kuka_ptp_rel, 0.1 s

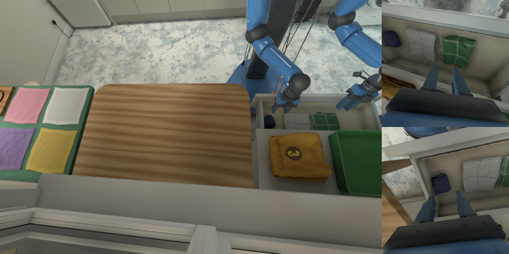R joints -29 9 90 -3 -94 28, 468 -16 155, 11 0 -99, -1 100 0, 50. L joints 22 -5 106 20 -89 -22, 447 281 164, 30 -24 -92, 7 97 -23, 34. Torso joints 673. Base. Camera 863 -350 1028, -31 -14 -94, -8 99 -12

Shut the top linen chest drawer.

R: PTP_REL {A1 -0.01, A2 -0.05, A3 0.09, A4 0.00, A5 -0.02, A6 0.00}
L: PTP_REL {A1 -0.19, A2 -1.29, A3 1.26, A4 -0.09, A5 0.85, A6 0.15}
L: GRIP(34.3)
